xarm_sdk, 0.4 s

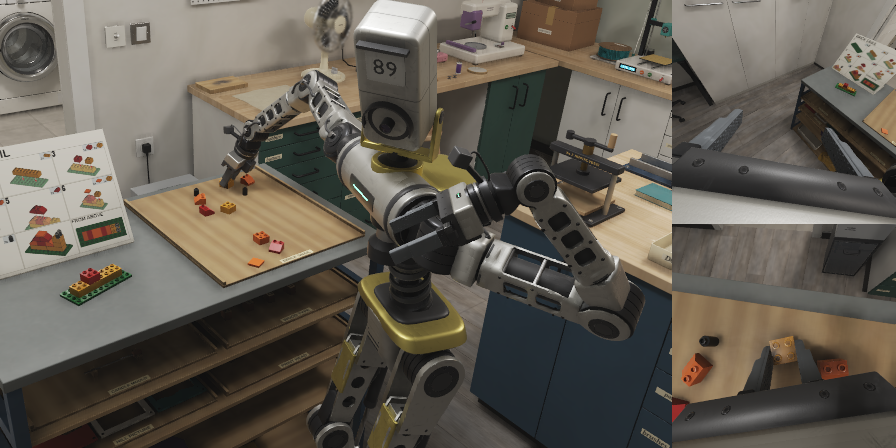R 192 -790 28, 32 -35 -88, -74 -67 0, 30. L 202 344 453, 80 -30 -52, -42 -90 -13, 110. Base. Camera 663 1190 985, -34 -81 -47, -93 35 7
right.set_servo_cartesian([192.2, -790.3, 27.9, 180.0, -28.1, -47.9])
right.set_gripper_position(236)
left.set_servo_cartesian([201.8, 343.7, 453.3, -166.4, -57.7, -36.8])
left.set_gripper_position(850)
base.move(0.0, 0.0, 0.0)

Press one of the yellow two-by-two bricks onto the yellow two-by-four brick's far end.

right.set_servo_cartesian([197.5, -784.6, 50.5, 179.9, -28.1, -46.3])
right.set_gripper_position(7)
